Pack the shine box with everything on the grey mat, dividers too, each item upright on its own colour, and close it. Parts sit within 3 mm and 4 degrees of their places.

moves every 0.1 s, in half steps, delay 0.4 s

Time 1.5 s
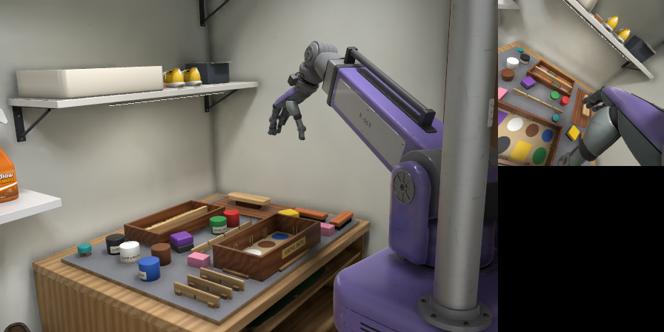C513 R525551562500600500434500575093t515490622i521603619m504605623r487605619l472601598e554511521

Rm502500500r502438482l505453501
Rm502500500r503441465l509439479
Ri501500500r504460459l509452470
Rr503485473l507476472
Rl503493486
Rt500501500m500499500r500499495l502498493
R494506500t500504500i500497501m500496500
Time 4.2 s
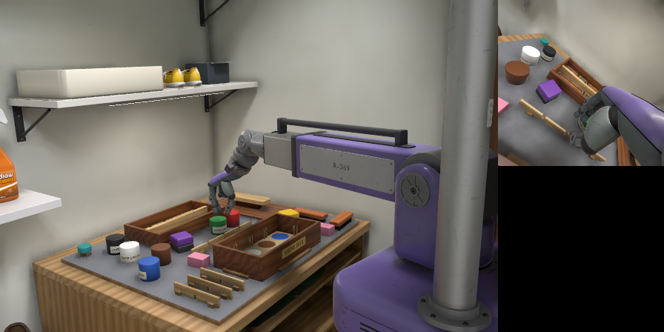C513 R476609568500600500420501560022t515528622i524565623m506565623r491532578l481532571e514558534

hold
hold
hold
hold
hold
R504496498
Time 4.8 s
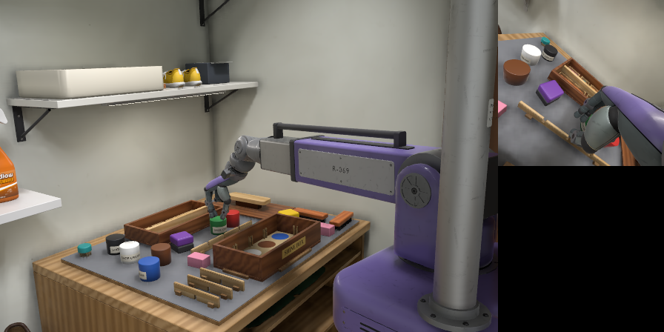C513 R475610568500600500419500559020t515530622i524564623m507565623r491532578l481532571e515559534

hold
hold
R502498500
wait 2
R502516500
R502540500
R502562500
R502570498
R502560498
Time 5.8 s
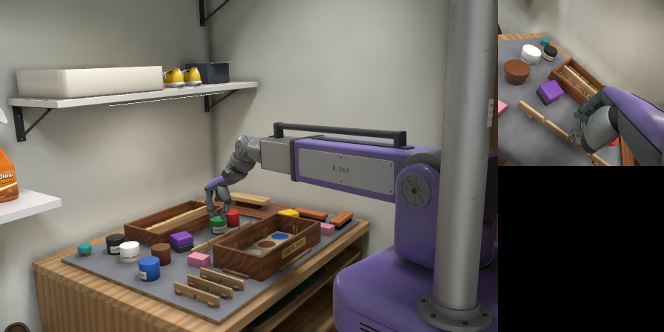C513 R476611568500600500419500559020t515530622i524564623m507565623r491532578l481532571e515560534

R502544500
R502524500
hold
R502500498
hold
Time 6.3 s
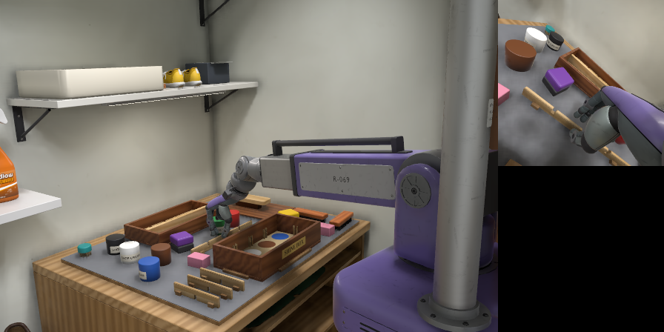C513 R476626568500600500419500559020t515530622i524564623m507565623r491532578l481532571e515572534

hold
Rt500503500i500497500m499497500
Rt500506500i500495499m499494500
Ri500495499
Rt499505500m500494500
Rt499505500m500494500
Rt500505500m500494500
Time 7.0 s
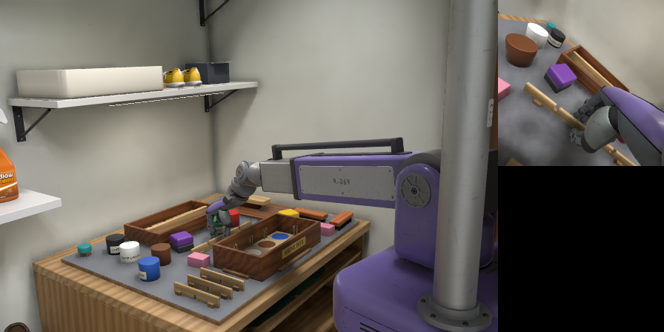C513 R476627568500600500419500559015t516532622i524562623m506563623r491532578l481532571e515573534

Rt500505499m500494499
Rt500501499m500499499
Rt500500499m500500499
Rt501507498i500502501m500495498r500500499
Rt502514495i499499500m500491497r500499496l501499497
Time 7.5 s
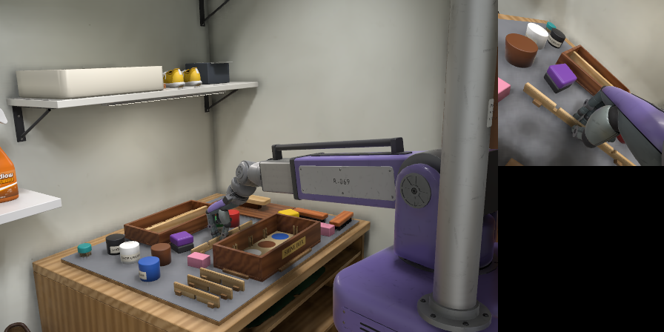C513 R476627568500600500419500559005t515538623i524559622m506556624r491532578l481532571e515573534

Rt502520492i499495499m499488495l502499496
Rm499487494r500499496
Ri499495499m498485493r500499496l502500496
Rr500499496l502500496
Rr500499496
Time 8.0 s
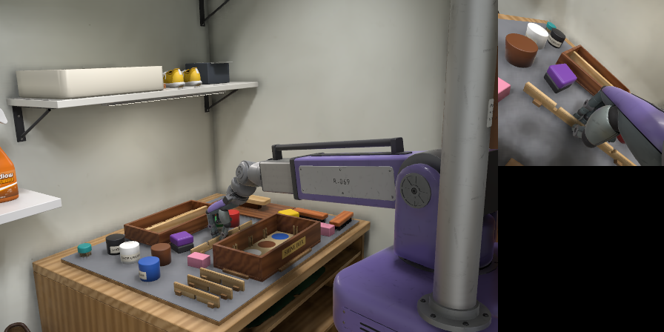C513 R476627568500600500419500559002t515540622i523558622m507556624r491531576l482532568e515573534

Rt502518492m499485493r500499496l501499496
hold
R502488500498500500500r500499496l501500496
R502472500r500499496
R502448498500500500500
R502426496r500500496l500500498
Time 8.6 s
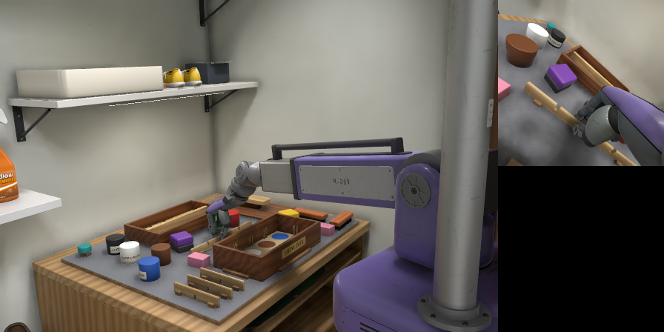C513 R476627568500600500419500559001t515540622i523557622m506556624r492529571l483531562e515573534

R505414480
R508412460
R513434435r500500497
R515460415
R514488413
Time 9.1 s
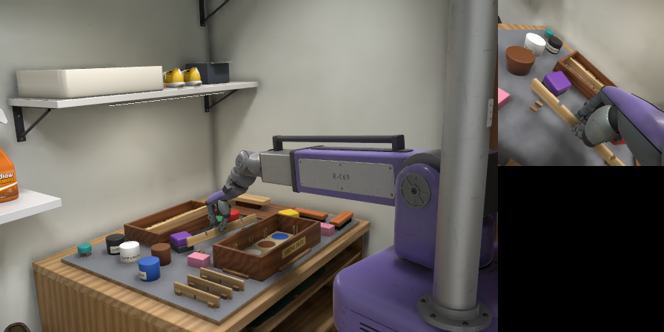C513 R476616567500600500419500559001t516540622i523558622m506554624r492528566l483531557e515562532

R513502429
R510506456t500518492
R505502482
hold
hold
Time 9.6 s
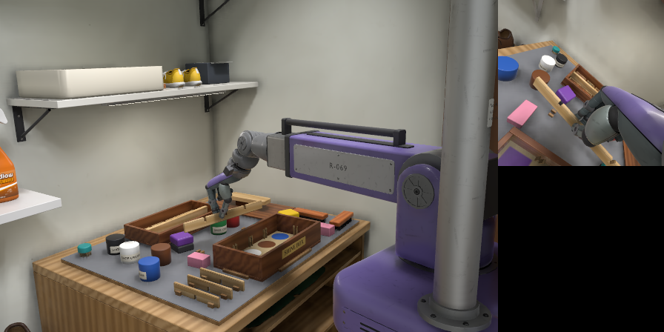C513 R479605549500600500419500559001t516540622i523558622m506554624r492528564l483531556e519555515

hold
B499499500
B492492500
Rt499517493 B481480500
B470470500
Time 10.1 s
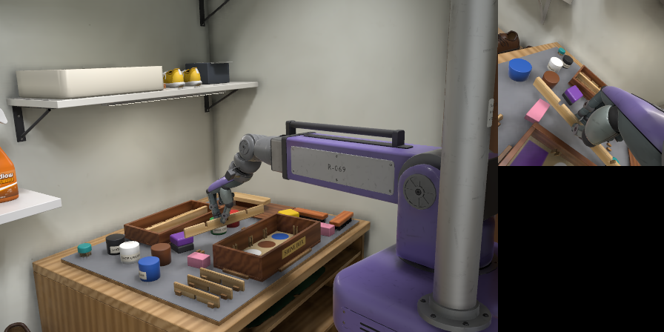C513 R479605546500600500419500559001t516540622i523558622m506554624r492528564l483531556e520555513

R510496500 B465465501
B465465501
B470470500
B479479500
B491491500
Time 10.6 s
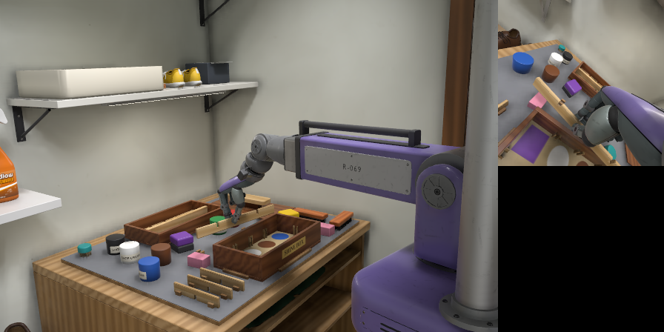C513 R493605545500600500419500559001t516540622i523558622m506554624r492528564l483531556e537555511

hold
hold
hold
hold
R504504500502492500500
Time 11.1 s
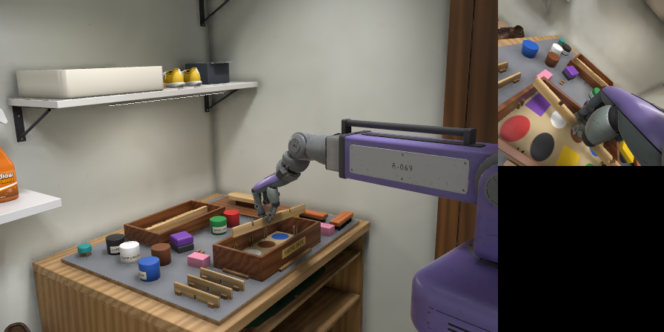C513 R510605543499600500419500559001t516540622i523558622m506554624r492528564l483531556e550555511

R504510500502484502500
R504516500502478502500t498517493
R504516500502476502500
R502516498502482502500
R502516500
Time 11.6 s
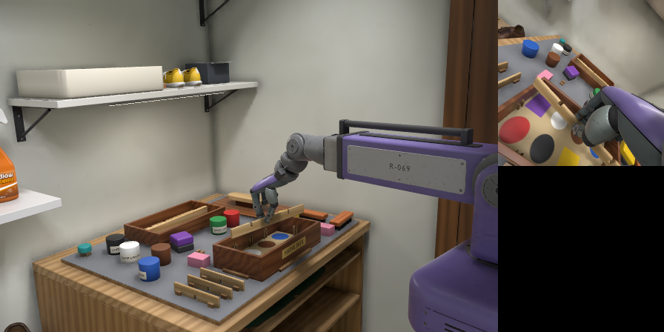C513 R509606543500600501417499556001t516540622i523558622m506554624r492528564l483531556e550556511

R502516500
R502520500500500500500
R502526500
R502534500
R502536500
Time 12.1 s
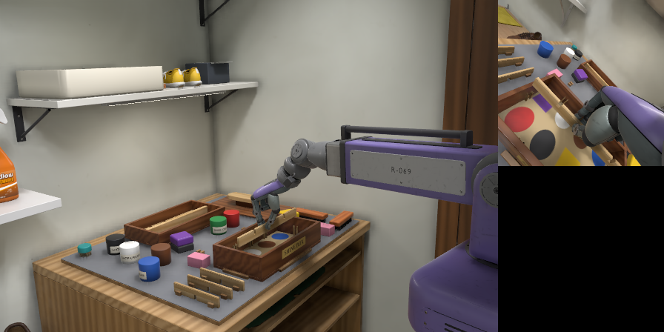C513 R509611543498600502410498544001t515540622i523558622m506554624r492528564l483531556e552560514

R502534500
R502530500
R502530500
R502524500
R502518498
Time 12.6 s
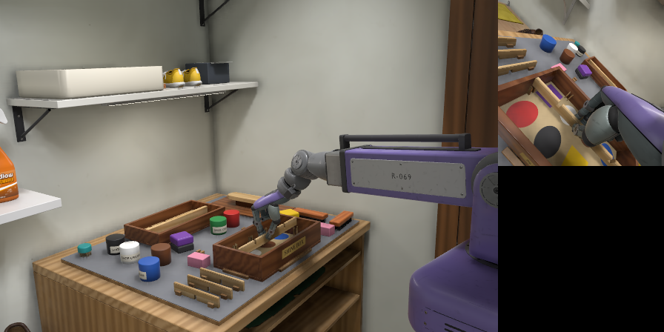C513 R509619544498600502410498544001t515540622i523558622m506554624r492528564l483531556e552567514

R502508500
R502502500
hold
Rt497517493i500496499m499486493
hold
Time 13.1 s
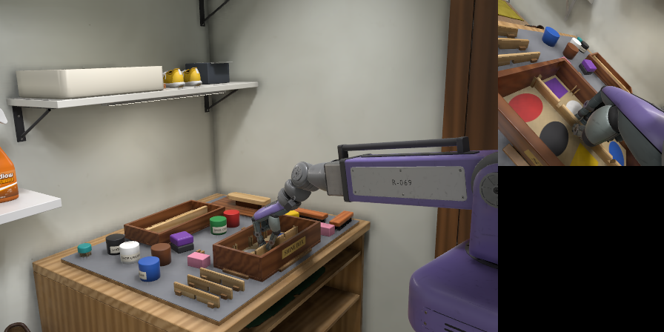C513 R509626543498600502410498544001t515540622i523558622m506554624r492528564l483531556e552572514

Rt498509497i500498500m499493497r500500499
Rt500501500i499500500m498500500r500500499
Rt500500499i500501500m498501500r499500500
Rt500500499i500501500r499500500
Rt500500499i500501500m499501499r500500499
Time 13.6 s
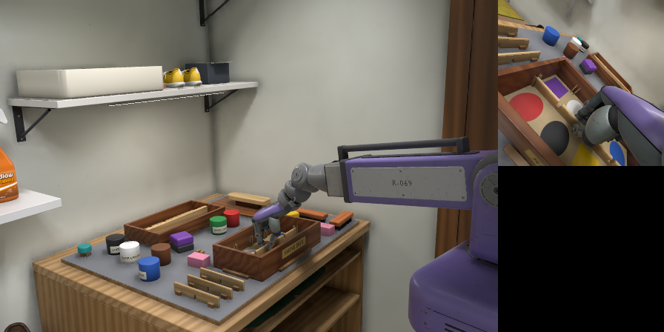C513 R509626544498600502410497544001t515540623i523557622m509554624r492528564l483531556e552572514

Rt500499500i500502501r500500499
Rt500495500i500505501m499505500r501500500l500500501
Rt500492500i500507501m500509500r500501506l500500502
Rt500494499m500507499l500500508
Rt500497500i501502500l500500509
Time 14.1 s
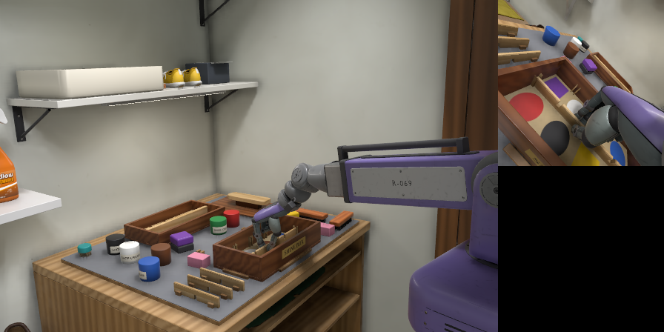C513 R509626543498600502410498544005t515538622i523559622m506556624r492528565l483531556e552572514

Rm500500499r499502508l500501509
Ri501498500l500501503
Ri500498500l500501502
Rr500501502l500501502
Rl500501505
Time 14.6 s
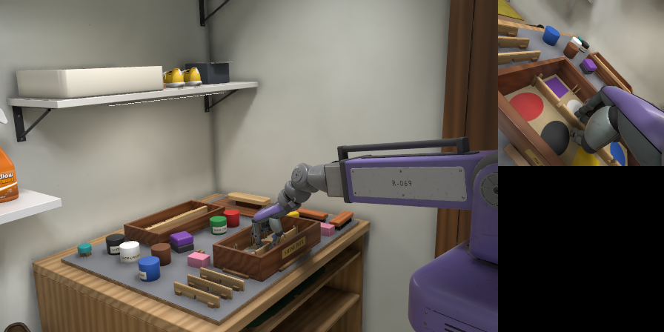C513 R509626543498600502410498544019t515531622i523566623m506564623r492529572l483530564e552572514

hold
Rl500501502
R502496500t500499500i500501500m500501500
R502482500l500500501
R500464498500504500500l500500501
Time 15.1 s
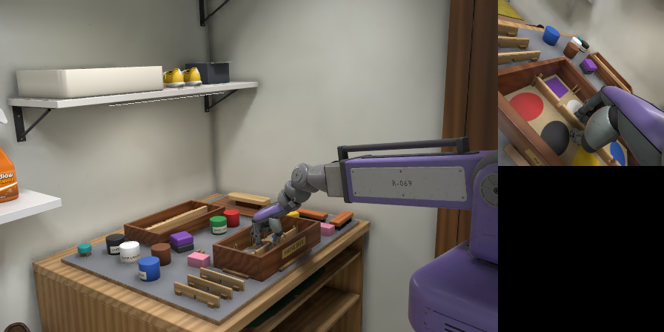C513 R509626543498600502410498544018t515531622i524564623m506564623r491531578l482532569e552572514

R494450490500516500500
R485444481500528500500
R475448471500536500500
R468456463500540500500
R466468457500540500500
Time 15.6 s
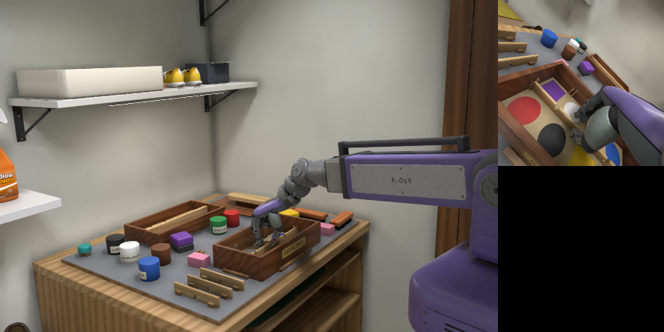C513 R509620543499600502412498548019t515530622i524564623m506565623r491531579l482532570e551567512

R464476457500538500500
R464484457498538500500
R464486459498540500500
R466488459500540500500
R466490459500540500500
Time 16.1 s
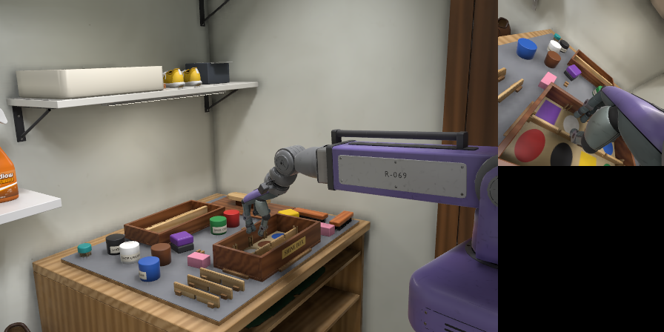C513 R501610534500600502433498574019t515530622i524564623m506565623r491531579l482532570e541559498

R466494461498538502500
R466494461498538502500
R466496461500540500500
R468496461500540500500
R466498461500540500500
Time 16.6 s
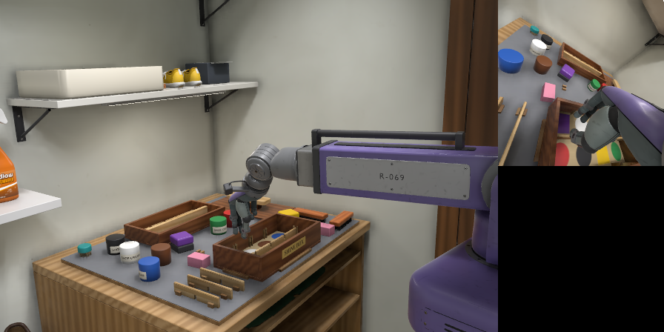C513 R491607523500600502462499592019t515530622i524564623m506565623r491531579l482532570e527557485

R466500459498538500500
R466502459498538500500
R468502459498538500500
R466502459500538500500
R464504459500538500500
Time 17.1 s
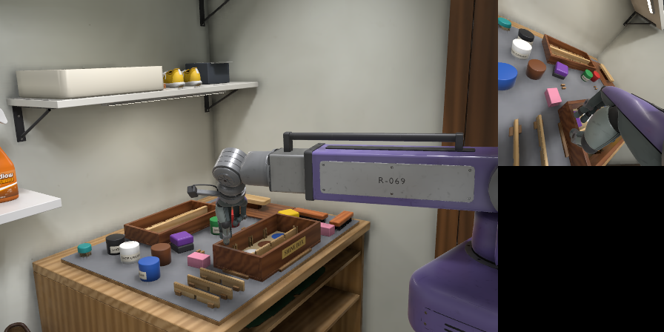C513 R482607513500600501496499600020t515530622i524564623m506565623r491531579l482532570e510556475

R464506457498538500500
R462510456498538500500
R460512454498538500500
R460516454498538500500
R466520461498532502500
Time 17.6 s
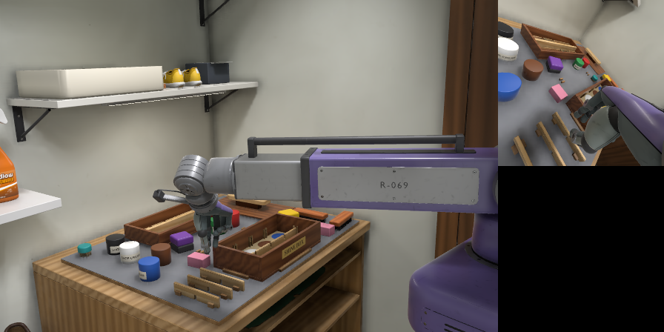C513 R473608502501600501530499595020t515530622i524564623m506565623r491531579l482532570e492557467

R477522473500524502500
R489514484500514500500
hold
hold
hold
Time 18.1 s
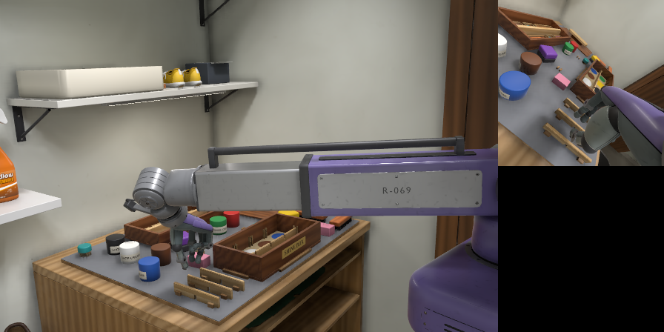C513 R464613492500600501557500582020t515530622i524564623m506565623r491531579l482532570e476561461

hold
R502520500
R500540500
R500552500
R500552500
